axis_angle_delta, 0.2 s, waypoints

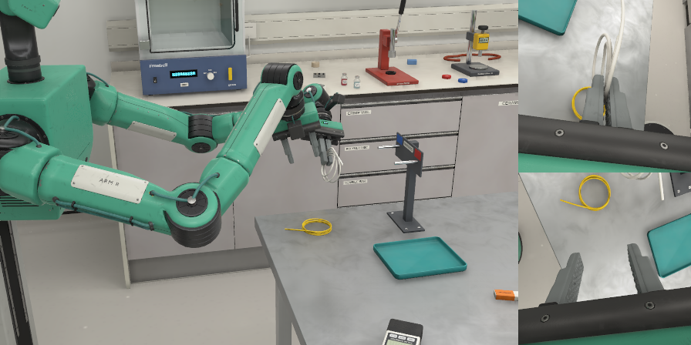R 684 -14 1135, 25 28 -93, 97 2 26, 50. L 758 141 1058, 7 -83 -56, -93 -26 27, 4. Camera 585 -1382 1651, 0 93 -38, 100 0 -2

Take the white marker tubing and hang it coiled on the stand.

right position: -1.5 -2.0 0.5; rotation: -0.95 -0.24 -0.17 0.9
left position: 2.0 1.0 1.0; rotation: 0.02 -0.58 0.81 9.2; gripper: 0.0
